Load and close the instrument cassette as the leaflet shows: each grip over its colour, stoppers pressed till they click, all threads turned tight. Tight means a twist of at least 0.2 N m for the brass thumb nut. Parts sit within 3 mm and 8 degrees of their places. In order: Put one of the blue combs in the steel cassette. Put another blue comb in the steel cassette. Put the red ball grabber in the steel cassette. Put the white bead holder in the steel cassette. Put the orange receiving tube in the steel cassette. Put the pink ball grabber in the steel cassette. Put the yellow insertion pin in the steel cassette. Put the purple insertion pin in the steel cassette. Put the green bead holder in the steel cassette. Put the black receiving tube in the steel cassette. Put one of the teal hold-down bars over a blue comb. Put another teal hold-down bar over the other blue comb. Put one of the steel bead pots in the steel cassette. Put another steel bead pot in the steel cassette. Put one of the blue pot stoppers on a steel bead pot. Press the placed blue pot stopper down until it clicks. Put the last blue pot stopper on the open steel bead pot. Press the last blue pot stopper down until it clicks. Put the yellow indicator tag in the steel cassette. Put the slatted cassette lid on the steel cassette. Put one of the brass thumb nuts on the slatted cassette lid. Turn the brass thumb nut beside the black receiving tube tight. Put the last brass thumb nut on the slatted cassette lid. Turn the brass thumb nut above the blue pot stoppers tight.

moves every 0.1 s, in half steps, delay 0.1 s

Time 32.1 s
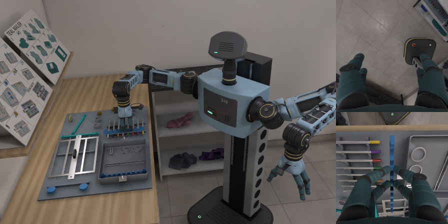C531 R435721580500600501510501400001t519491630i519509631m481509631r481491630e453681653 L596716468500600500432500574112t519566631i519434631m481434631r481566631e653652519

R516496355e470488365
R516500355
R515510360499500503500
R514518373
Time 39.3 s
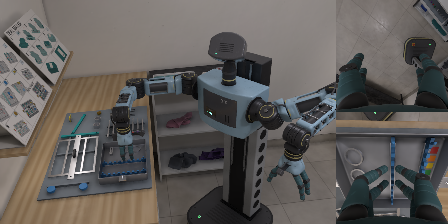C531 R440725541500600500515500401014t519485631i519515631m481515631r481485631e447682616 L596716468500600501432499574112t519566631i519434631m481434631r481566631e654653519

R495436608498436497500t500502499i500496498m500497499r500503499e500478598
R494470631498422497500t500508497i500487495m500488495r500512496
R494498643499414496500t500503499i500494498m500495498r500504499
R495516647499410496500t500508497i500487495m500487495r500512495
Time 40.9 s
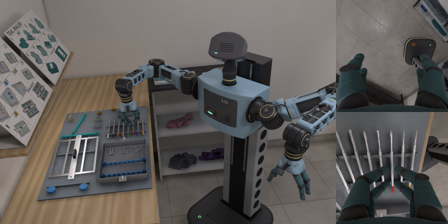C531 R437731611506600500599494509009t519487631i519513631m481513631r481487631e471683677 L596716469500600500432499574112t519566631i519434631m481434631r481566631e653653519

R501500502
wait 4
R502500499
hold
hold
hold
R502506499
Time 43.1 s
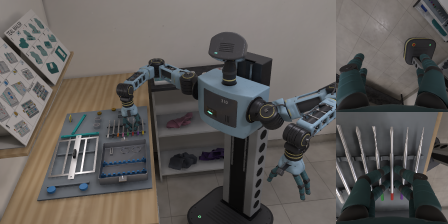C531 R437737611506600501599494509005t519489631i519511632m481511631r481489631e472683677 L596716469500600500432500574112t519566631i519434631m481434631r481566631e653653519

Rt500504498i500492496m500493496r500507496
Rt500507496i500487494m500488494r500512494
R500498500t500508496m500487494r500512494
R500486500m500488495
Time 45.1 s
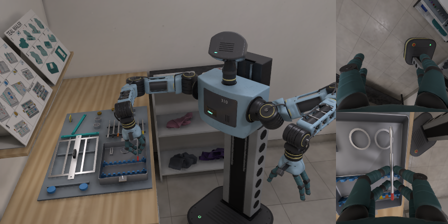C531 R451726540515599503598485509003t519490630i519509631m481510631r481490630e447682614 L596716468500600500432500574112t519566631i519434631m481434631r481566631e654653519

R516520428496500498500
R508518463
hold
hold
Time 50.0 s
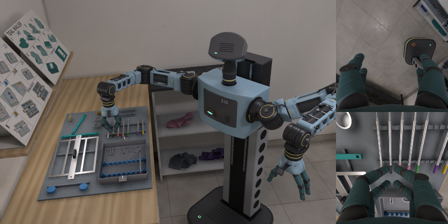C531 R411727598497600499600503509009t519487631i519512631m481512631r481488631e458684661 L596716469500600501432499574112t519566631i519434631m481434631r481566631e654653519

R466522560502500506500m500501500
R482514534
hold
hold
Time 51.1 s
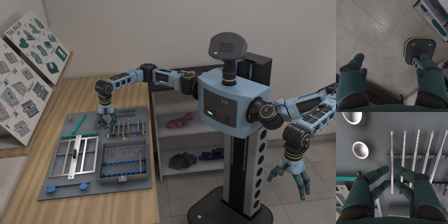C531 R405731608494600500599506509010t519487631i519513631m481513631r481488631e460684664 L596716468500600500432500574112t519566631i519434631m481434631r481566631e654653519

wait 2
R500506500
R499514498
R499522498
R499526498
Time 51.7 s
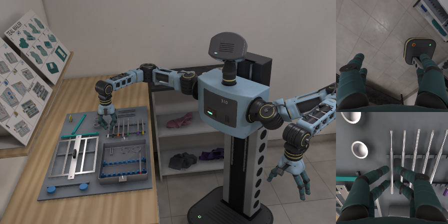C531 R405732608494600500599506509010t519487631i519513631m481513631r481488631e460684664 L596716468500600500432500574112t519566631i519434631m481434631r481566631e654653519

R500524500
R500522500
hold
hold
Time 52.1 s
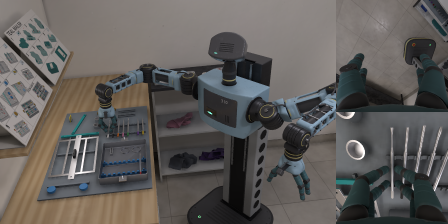C531 R405736608494600500599506509010t519487631i519513631m481513631r481488631e460685664 L596716468500600500432500574112t519566631i519434631m481434631r481566631e654653519

R503502501
Rt500504500i500495500m500495500r500505500
hold
Rt500504500i500495500m500495500r500505500
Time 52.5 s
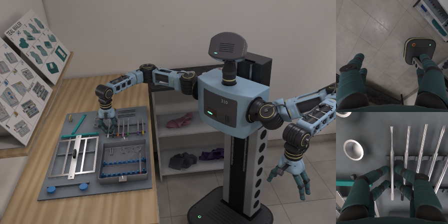C531 R405737608494600500599506509008t519487631i519512631m481512631r481488631e460685664 L596716468500600500432500574112t519566631i519434631m481434631r481566631e654653519

Rt500501500i500497499m500497499r500503499
Rt500504498i500493496m500493496r500508496
Rt500507497i500488494m500488494r500513494
R501498502t500508496i500487494m500487494r500514493
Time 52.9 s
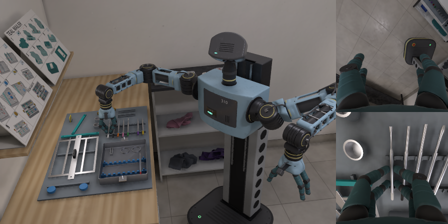C531 R405737607494600500599506509004t519489631i519510631m481510631r481490632e460685664 L596716468500600500432500574112t519566631i519434631m481434631r481566631e654653519

R501484502t500507497r500513494
R502470496
R507452471
R511444439499500503500e476488466
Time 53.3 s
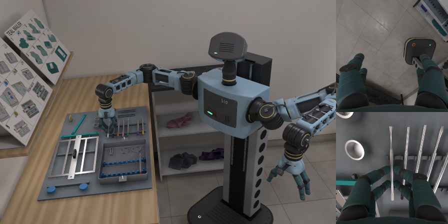C531 R405734607494600500599506509003t519490630i519509631m481510631r481491631e459685663 L596716469500600500432500574112t519566631i519434631m481434631r481566631e654653519

R518450403e464486442 Le497492499
R521462376499500506500
R525478361
R525486354499500506500
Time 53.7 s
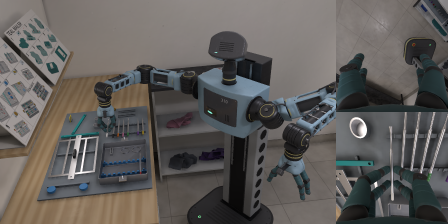C531 R407728595493600500599507509003t519490630i519509631m481510631r481491631e455683657 L596716469500600500432500574112t519566631i519434631m481434631r481566631e653652519

R527492352499500506500
R525494354499500506500
R525494354499500506500e477490379
R527496352497500507500
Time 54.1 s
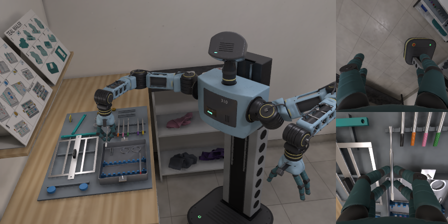C531 R411726568490599500599510509003t519490630i519509631m481510631r481491631e447682635 L596716468500600500432500574112t519566631i519434631m481434631r481566631e653652519

R525496351
R525496354497500507500
R524502356
R524508366497500507500
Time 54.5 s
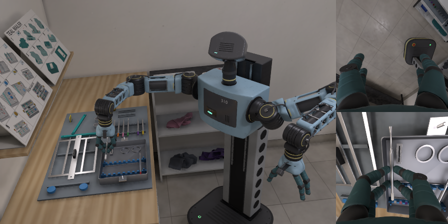C531 R414725545487599500599513509003t519490630i519509631m481510631r481491631e447681614 L596716468500600500432500574112t519566631i519434631m481434631r481566631e653652519

R519516394
R513520428
R505516462
hold
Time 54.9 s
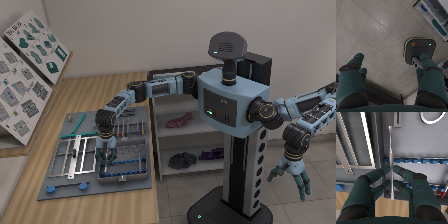C531 R417728528485599500598515509003t519490630i519509631m481510631r481491631e451682600 L596716468500600501432499574112t519566631i519434631m481434631r481566631e654652519

hold
hold
hold
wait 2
R501500504
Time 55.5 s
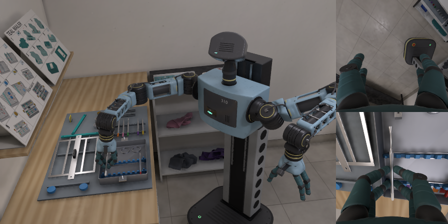C531 R417729526484599499598516509003t519490630i519509631m481510631r481491631e451682599 L596716468500600501432499574112t519566631i519434631m481434631r481566631e654652519

R499500506
hold
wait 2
R502506503
R502514503
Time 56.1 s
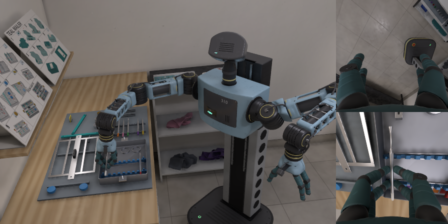C531 R417729527484599499598516509003t519490630i519509631m481510631r481491631e451682600 L596716468500600501432499574112t519566631i519434631m481434631r481566631e654652519

R501522504
R499526503
R499526503
R501522502t500505498i500491496m500490496r500510496
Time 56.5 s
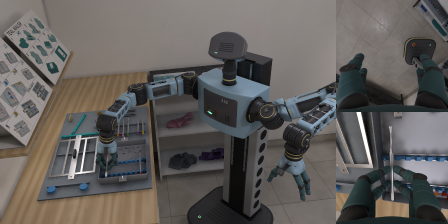C531 R417732527485599499598516509003t519490630i519509631m481510631r481491631e451684600 L596716468500600501432499574112t519566631i519434631m481434631r481566631e654652519

R501514502t500502500i500497499m500497499r500503499
Rt500499500i500501500m500501500r500499500
Rt500498500i500502500m500502500r500498500
hold
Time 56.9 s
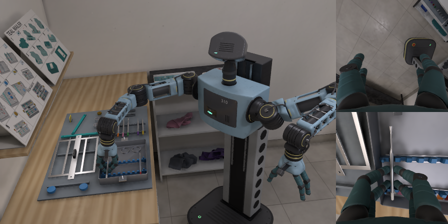C531 R417735527484599499598516509005t519489631i519511631m481511631r481489631e451685600 L596716468500600501432499574112t519566631i519434631m481434631r481566631e654652519

hold
hold
hold
R502488503
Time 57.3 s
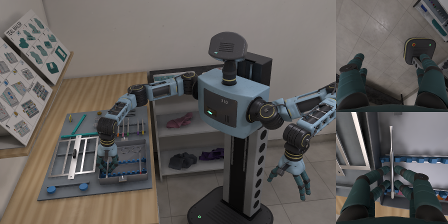C531 R417735527484599499598516509007t519488631i519512631m481512631r481488631e451685600 L596716468500600501432499574112t519566631i519434631m481434631r481566631e654652519

R503472505i500501500m500501500r500498500
R504446517t500499500e496472512
R503426532501500497500i500502500e494464526
R501426568501500494500m500501500
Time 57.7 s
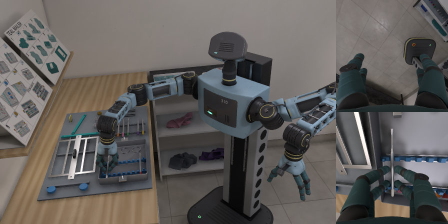C531 R417731527484599499598516509008t519488631i519512631m481513631r481487631e450683601 L596716468500600501432499574112t519566631i519434631m481434631r481566631e654652519

R499440600502500492500t500498500i500502500m500502500r500498500
R499466625500500490500
R498488638500500490500
R499504642502500489500i500501500m500501500
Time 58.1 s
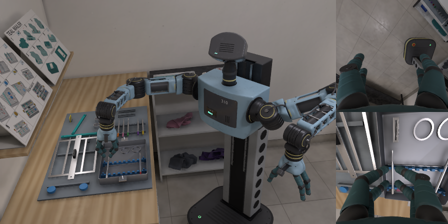C531 R417721542488599499599512509012t519486631i519514631m481514631r481485631e447680618 L596716468500600501432499574112t519566631i519434631m481434631r481566631e654653519

R500514644504500488500i500499500m500499500r500501500
R500516644504500488500t500503499i500494498m500494498r500507498
R500518644503500486500t500502501i500498500m500498500r500502500
R500518644501500487500t500502500i500496499m500496499r500504499e529504616
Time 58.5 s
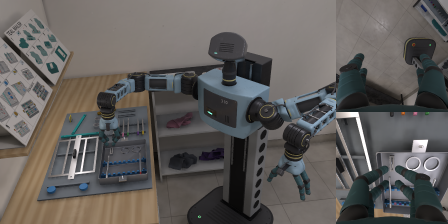C531 R417723565494600499599506509009t519487630i519512630m481512630r481488631e448682638 L596716468500600501432499574112t519566631i519434631m481434631r481566631e653653519

R500518644502500489500t500499501i500501501m500501501r500499501
R500518644502500489500t500499500r500498500
R502520643502500489500i500502501m500502501
R501522638502500489500
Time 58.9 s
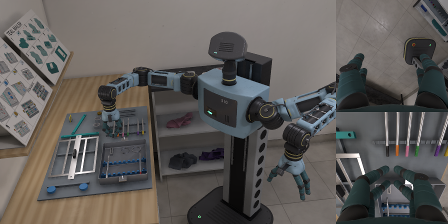C531 R417726587500600500600501509009t519487631i519512631m481512631r481488631e454683656 L596716468500600501432499574112t519566631i519434631m481434631r481566631e653652519

R501522628502500489500i500501500m500501500
R502522601
R502520569503500493500
R503514539
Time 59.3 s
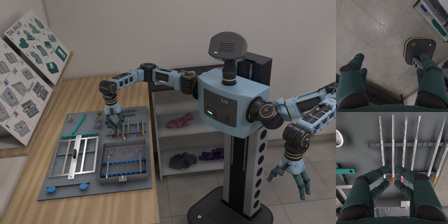C531 R417729606505600500599495509010t519486631i519513631m481513631r481487631e462683667 L596716469500600500432499574112t519566631i519434631m481434631r481566631e653652519

R501506519
hold
hold
hold
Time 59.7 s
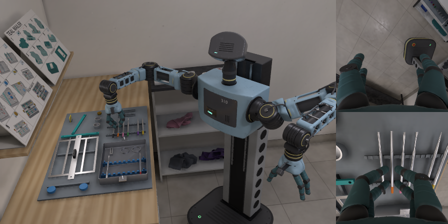C531 R417731610506600501599494509010t519486631i519513631m481513631r481487631e462683668 L596716468500600500432500574112t519566631i519434631m481434631r481566631e653652519

hold
hold
hold
R502498499
R503498498
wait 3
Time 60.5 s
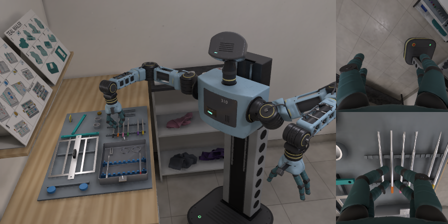C531 R417731609506600501599494509010t519486631i519513631m481513631r481487631e462683667 L596716468500600500432500574112t519566631i519434631m481434631r481566631e653652519

R501508502
R503516501
R503524501
R503526501
R503524501
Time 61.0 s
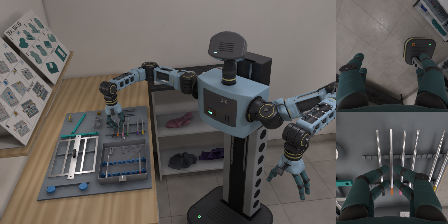C531 R417734609506600501599494509010t519486631i519513631m481513631r481487631e462684668 L596716468500600500432500574112t519566631i519434631m481434631r481566631e653652519

R503522501
hold
hold
hold
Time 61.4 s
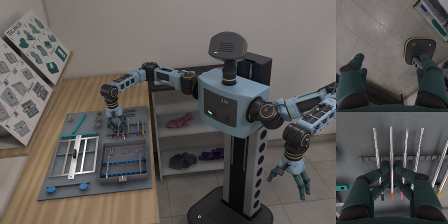C531 R418737609506600501599494509010t519487631i519513631m481513631r481487630e463684668 L596716468500600500432499574112t519566631i519434631m481434631r481566631e653652519

Rt500504500i500495500m500495500r500504501
hold
Rt500504500i500495500m500495500
R501500502t500501500i500498499m500498499r500502499
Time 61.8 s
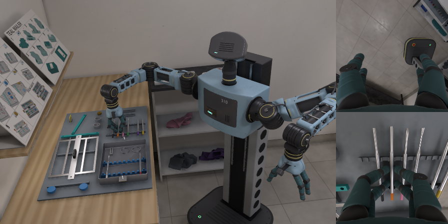C531 R418737609506600501599494509005t519489631i519511632m481510632r481489632e463684668 L596716468500600500432500574112t519566631i519434631m481434631r481566631e653652519

Rt500504498i500493496m500493496r500507496
Rt500507496i500488494m500488494r500512494
R501498502t500508496i500487494m500487494r500513494
R501486502
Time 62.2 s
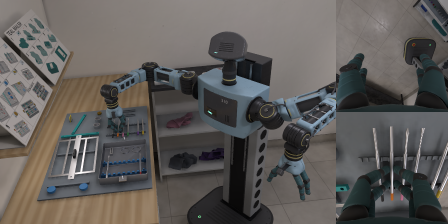C531 R418737609506600501599494509003t519490630i519509631m481509631r481490631e463684668 L596716468500600500432500574112t519566631i519434631m481434631r481566631e653652519

R502468499
R504438492
R510412479
R522406448
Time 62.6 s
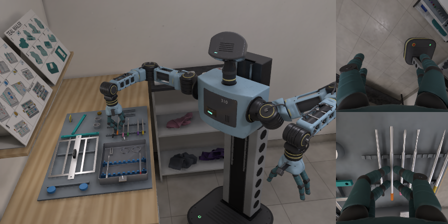C531 R418731609506600501599494509003t519490630i519509631m481509631r481490631e462684668 L596716469500600500432500574112t519566631i519434631m481434631r481566631e653652519

R533414418499500498500
R544444392501500497500
R550472375e455490422
R554496367499500496500e456492416
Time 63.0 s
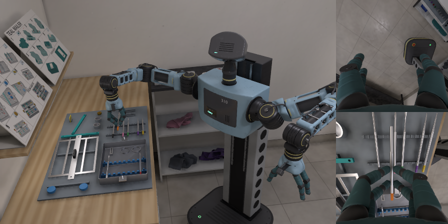C531 R424719593507600501599493509003t519490630i519509631m481509631r481490631e455682658 L596716468500600500432500574112t519566631i519434631m481434631r481566631e653652519

R555510365e459496409
R556516364499500496500e463498401
R556520364
R555520362
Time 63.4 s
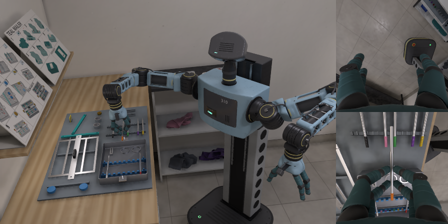C531 R432721571509600502599491509003t519490630i519509631m481509631r481490631e449682642 L596716468500600500432500574112t519566631i519434631m481434631r481566631e653652519

R555520362498500497500
R555520362498500497500
R555522365498500497500
R552522369498500497500e506504379
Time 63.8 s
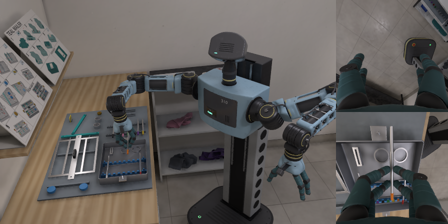C531 R440724549511599502599489509003t519490630i519509631m481509631r481490631e447682623 L596716468500600500432500574112t519566631i519434631m481434631r481566631e653652519

R551524377e513502386
R541524401e516502411
R530524431
R515516463
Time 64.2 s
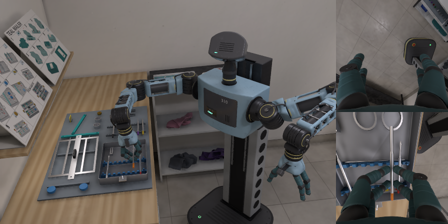C531 R447728532512599502599488509003t519490630i519509631m481509631r481490631e449683607 L596717468500600501432499574112t519566631i519434631m481434631r481566631e653652519

R506508484
hold
hold
hold
hold
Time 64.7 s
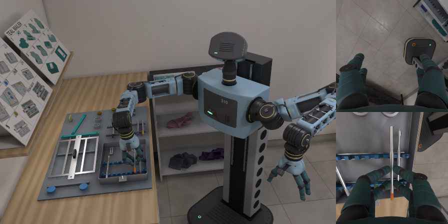C531 R448729529512599501599488509003t519490630i519509631m481509631r481490631e449683605 L596716468500600501432499574112t519566631i519434631m481434631r481566631e654652519

hold
R501500504
R499500506
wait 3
R499512503
